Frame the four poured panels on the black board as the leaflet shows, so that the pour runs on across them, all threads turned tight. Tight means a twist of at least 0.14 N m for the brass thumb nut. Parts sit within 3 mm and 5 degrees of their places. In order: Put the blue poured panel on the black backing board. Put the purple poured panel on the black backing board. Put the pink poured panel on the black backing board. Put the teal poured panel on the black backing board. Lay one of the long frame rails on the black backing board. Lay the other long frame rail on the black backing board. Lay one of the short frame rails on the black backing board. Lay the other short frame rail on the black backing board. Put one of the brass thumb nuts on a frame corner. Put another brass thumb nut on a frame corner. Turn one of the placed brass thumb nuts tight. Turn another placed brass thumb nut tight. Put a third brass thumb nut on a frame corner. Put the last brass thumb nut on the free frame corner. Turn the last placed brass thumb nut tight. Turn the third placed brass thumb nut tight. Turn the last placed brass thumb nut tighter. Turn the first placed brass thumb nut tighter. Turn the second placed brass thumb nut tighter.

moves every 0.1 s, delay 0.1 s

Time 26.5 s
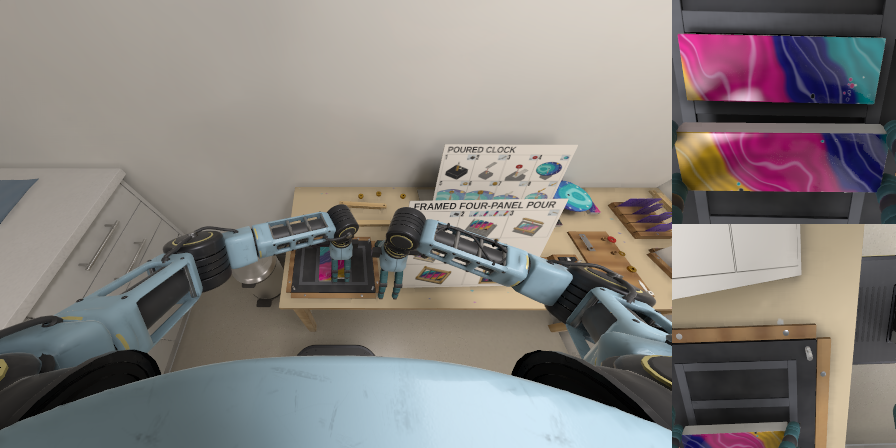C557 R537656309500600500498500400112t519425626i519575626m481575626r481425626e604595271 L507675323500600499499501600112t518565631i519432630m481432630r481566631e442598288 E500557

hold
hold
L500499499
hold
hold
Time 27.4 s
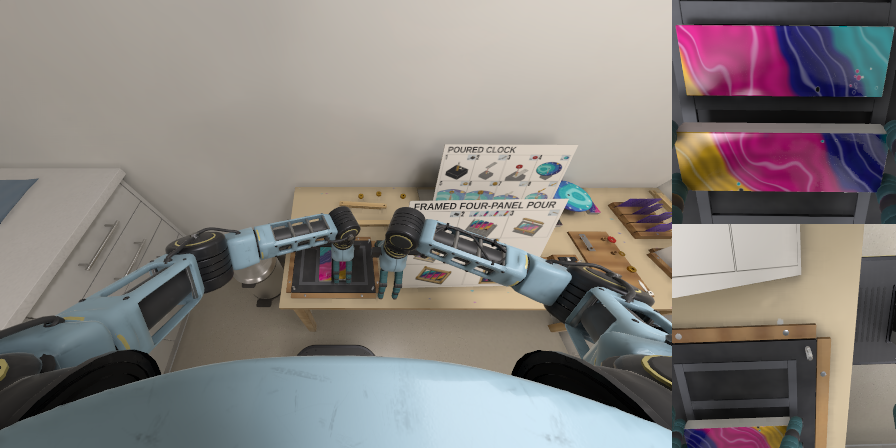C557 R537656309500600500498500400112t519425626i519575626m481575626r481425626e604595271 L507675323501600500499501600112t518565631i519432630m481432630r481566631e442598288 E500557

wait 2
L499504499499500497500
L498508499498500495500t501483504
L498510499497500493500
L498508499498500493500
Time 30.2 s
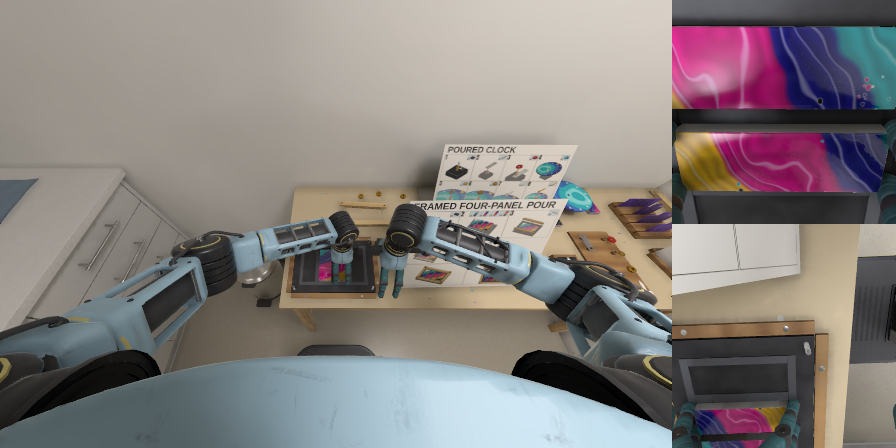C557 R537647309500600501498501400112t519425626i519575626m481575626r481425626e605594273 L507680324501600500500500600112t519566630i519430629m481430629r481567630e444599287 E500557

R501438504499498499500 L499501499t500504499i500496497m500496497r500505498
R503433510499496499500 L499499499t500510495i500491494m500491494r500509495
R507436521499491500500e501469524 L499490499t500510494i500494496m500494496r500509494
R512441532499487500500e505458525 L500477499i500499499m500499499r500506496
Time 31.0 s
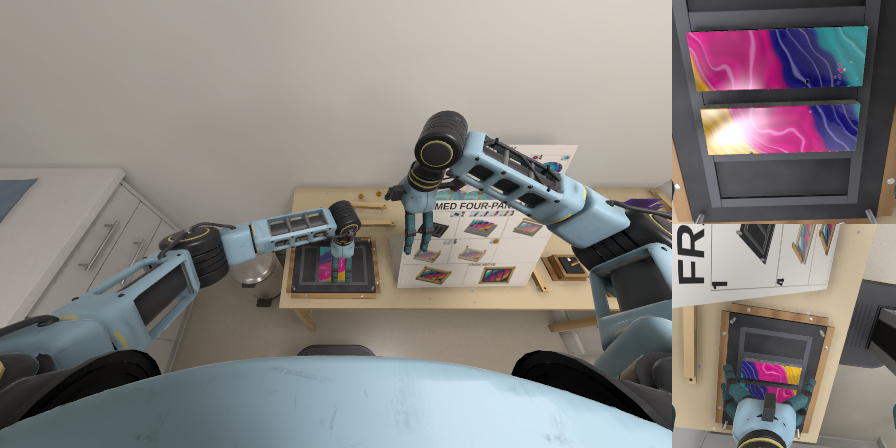C557 R544612326500600499522499402112t519425626i519575626m481575626r481425626e606572285 L507664324500600501510499599112t519576625i519425625m481425625r481576625e439594291 E500557

R509479523501490500500e496484509 L500429504499550501500
R506486515501493500500e497489506 L500428504499555500500
R503492508e498492504 L500428505499557500500
L499428505499557500500
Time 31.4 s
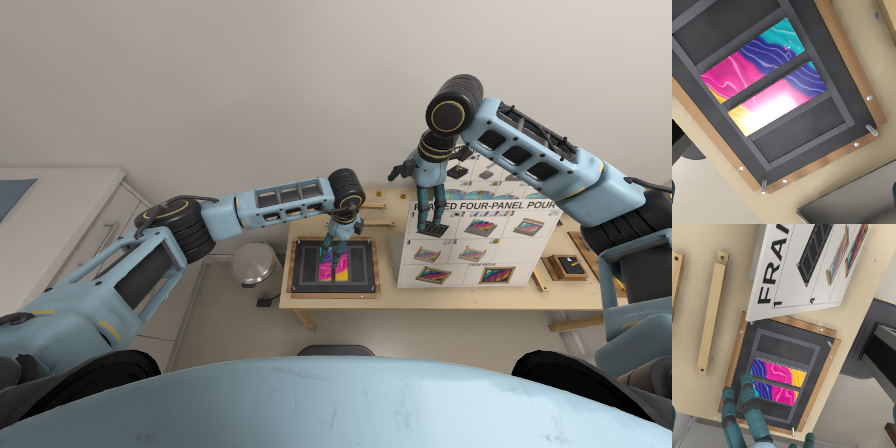C557 R547606333499600499532500405112t519425626i519575626m481575626r481425626e606568287 L507640326500600500567499575112t519575625i519425626m481425626r481575626e435582297 E500557

L500429504499556501500
L500432504500553501500
L500440503500547500500
L500450503499539500500
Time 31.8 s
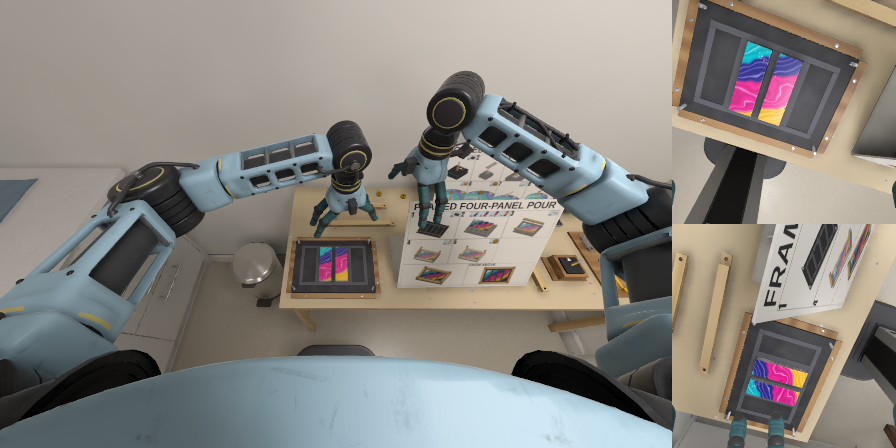C557 R547606334500600500532500405112t519425626i519575626m481575626r481425626e606568287 L507616327500600501598500520112t519575626i519425626m481425626r481575626e435569302 E500557

L499464502499529500500
L499475501499519500500
L499487500500510500500
L499494499
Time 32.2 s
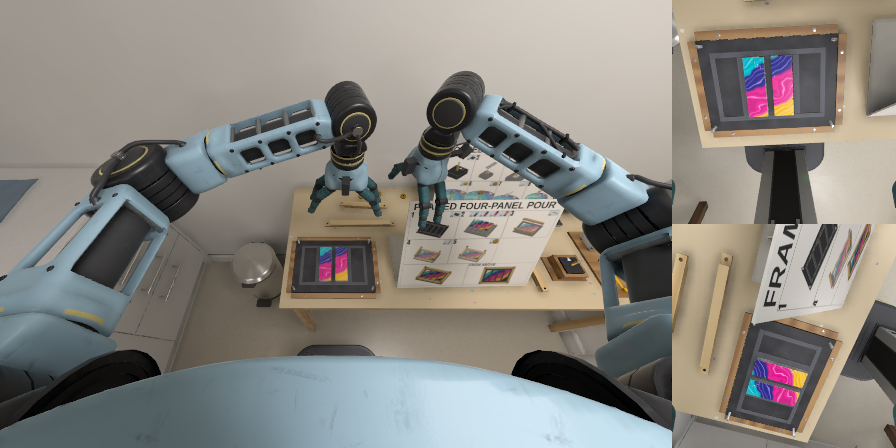C557 R547606334500600500532500405112t519425626i519575626m481575626r481425626e606568287 L507606328500600500600500492112t519575626i519425626m481425626r481575626e436564303 E500557

hold
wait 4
L498500499
hold
hold
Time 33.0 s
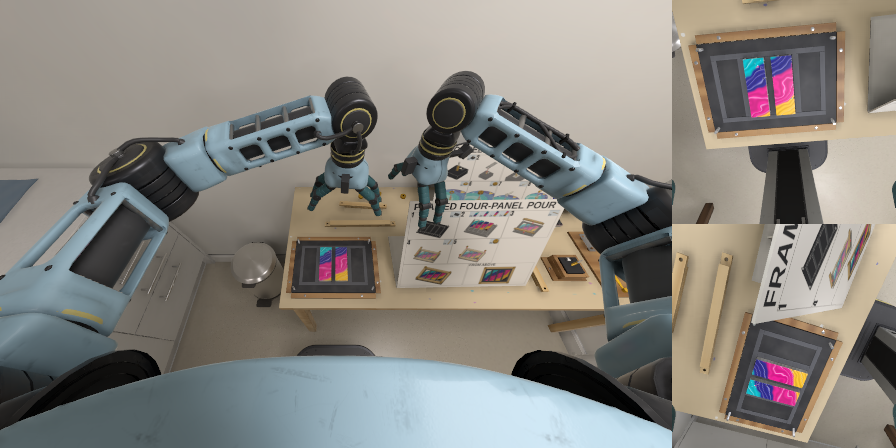C557 R547606334500600500532500405112t519425626i519575626m481575626r481425626e606568287 L507606328500600500600500491112t519575626i519425626m481425626r481575626e436564303 E500557

hold
hold
B500493500
B501481500
B502468500
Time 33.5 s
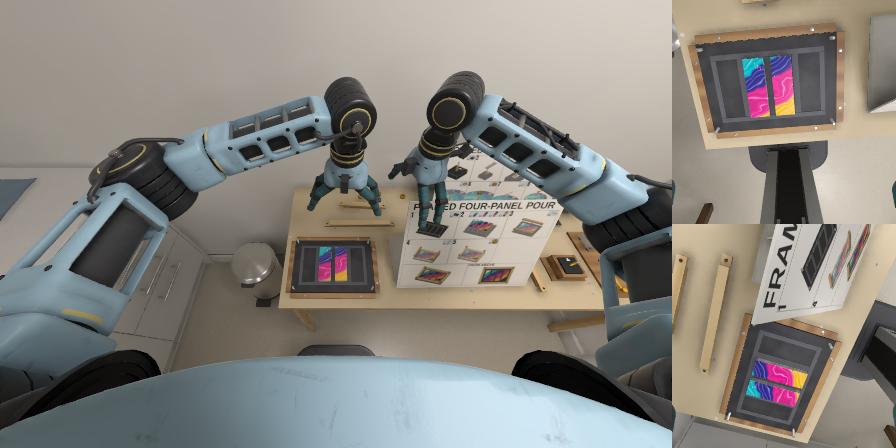C557 R548606334500600500532500405112t519425626i519575626m481575626r481425626e607568287 L508606328501600500600499491112t519575626i519425626m481425626r481575626e437564303 E500557

L506500499 B502458500
B502451499
R504500498500500500500 B502448499
R499499498 B502452500
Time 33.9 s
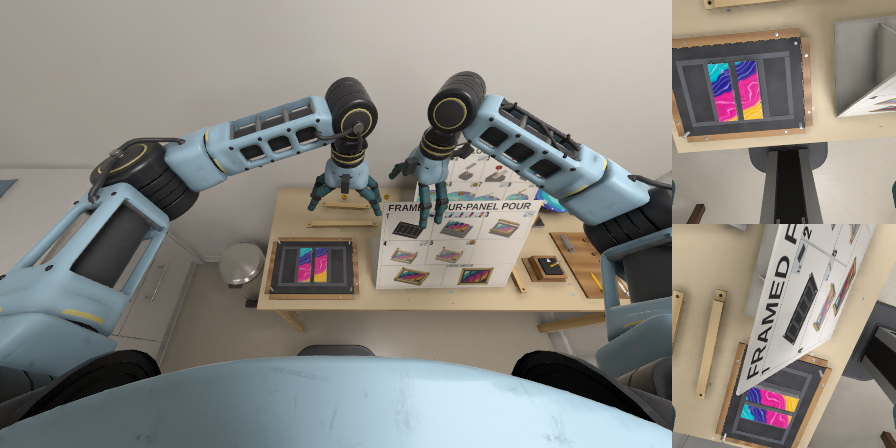C557 R547606334500600500532500405112t519425626i519575626m481575626r481425626e602568287 L507606328500600500600500491112t519575626i519425626m481425626r481575626e432564303 E500557

B502460500
B502472500
B501486500
B500495500
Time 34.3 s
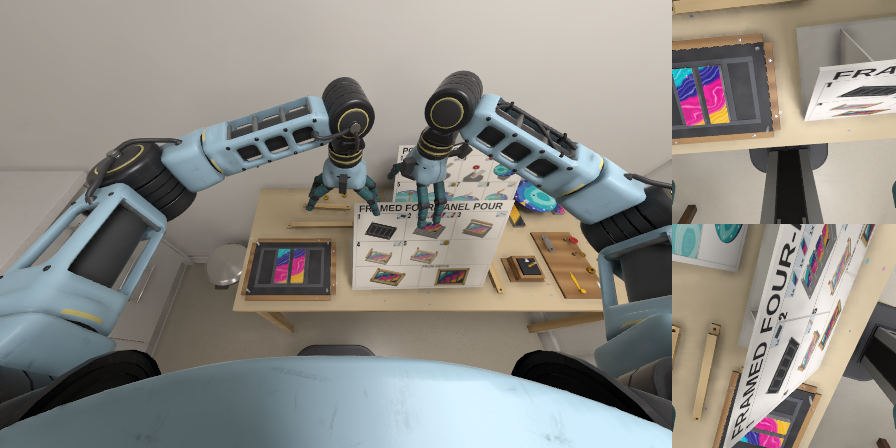C557 R545606334500600500532500405112t519425626i519575626m481575626r481425626e603568288 L505606328500600500600500491112t519575626i519425626m481425626r481575626e432564303 E500557

B501495500
B503489500
B505483500
B506477500
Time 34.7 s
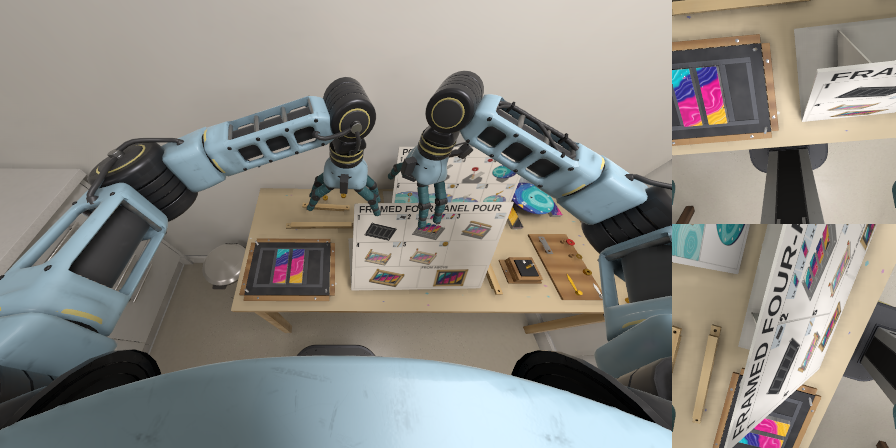C557 R547606334501600500532500405112t519425626i519575626m481575626r481425626e608568288 L508606329501600500600499491112t519575626i519425626m481425626r481575626e438564304 E500557

B507472500
B509467500
B510462500
B511458500
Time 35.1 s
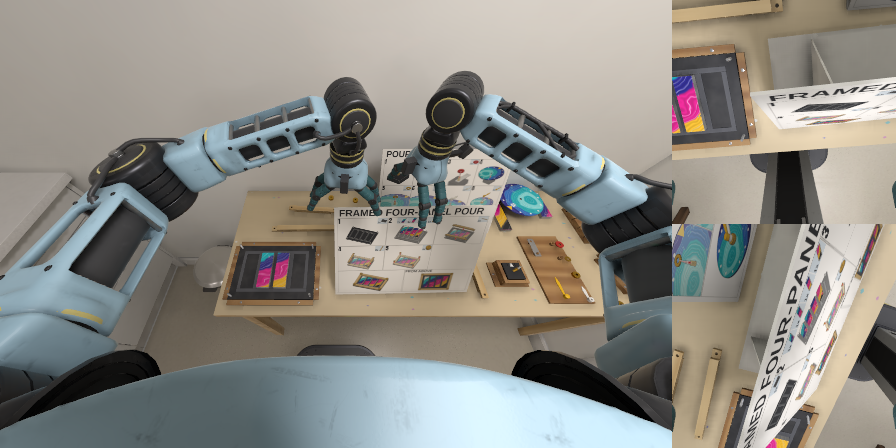C557 R547606334500600500532500405112t519425626i519575626m481575626r481425626e606568288 L507606328500600500600500491112t519575626i519425626m481425626r481575626e436564303 E500557

B512454500
B513450499
B514447499
B515444500
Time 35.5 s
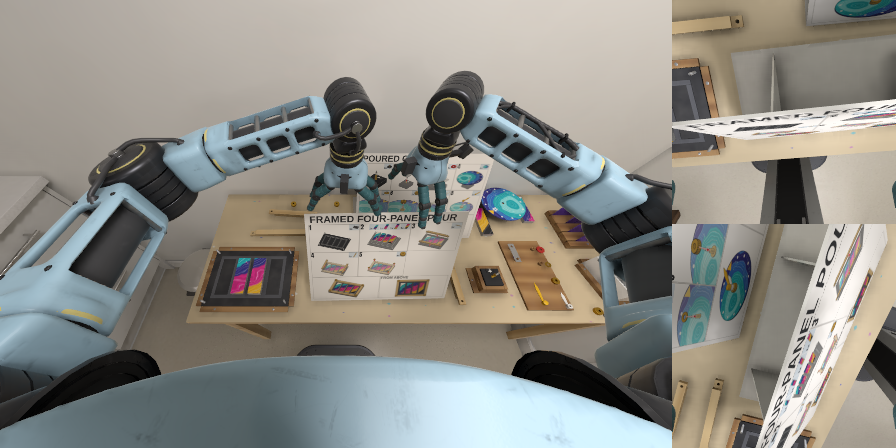C557 R547606334500600500532500405112t519425626i519575626m481575626r481425626e606568288 L507606328500600500600500491112t519575626i519425626m481425626r481575626e436564303 E500557

B515441500
B516438500
B517437500
B517436500
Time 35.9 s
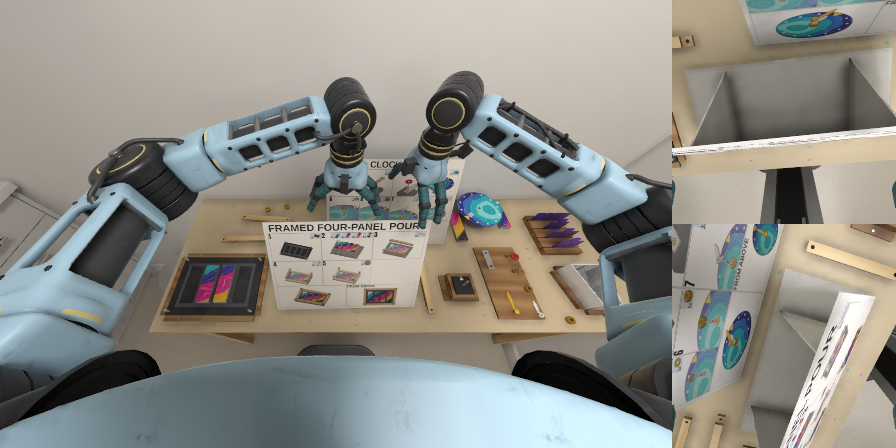C557 R547606334500600500532500405112t519425626i519575626m481575626r481425626e606568288 L507606328500600500600500491112t519575626i519425626m481425626r481575626e436564303 E500557

B517435500
B517434500
B517434500
B517435500
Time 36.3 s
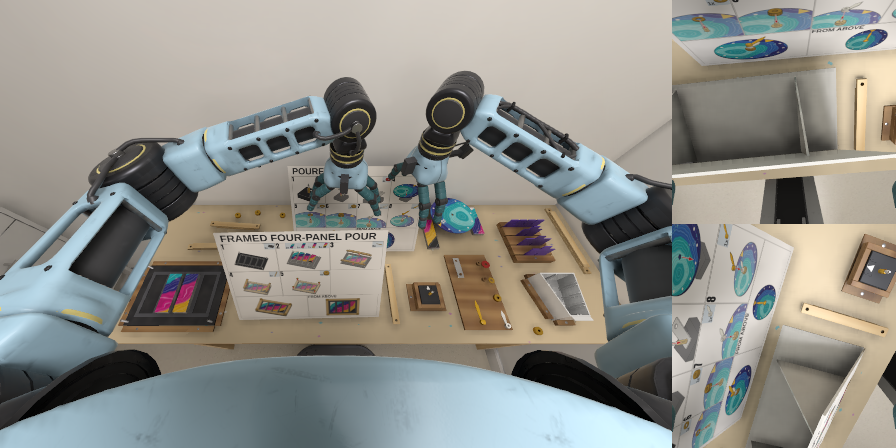C557 R547606334500600500532500405112t519425626i519575626m481575626r481425626e602567287 L507606328500600500600500491112t519575626i519425626m481425626r481575626e432564302 E500557

B517437500
B516438500
B515440500
B515442500
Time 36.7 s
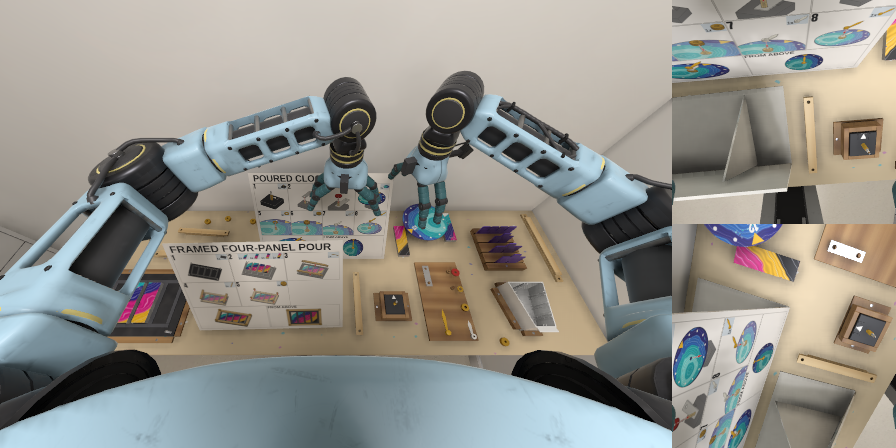C557 R547606334500600500532500405112t519425626i519575626m481575626r481425626e605567287 L507606328500600500600500491112t519575626i519425626m481425626r481575626e435564303 E500557

B515446499
B514449500
B512452500
B511456500
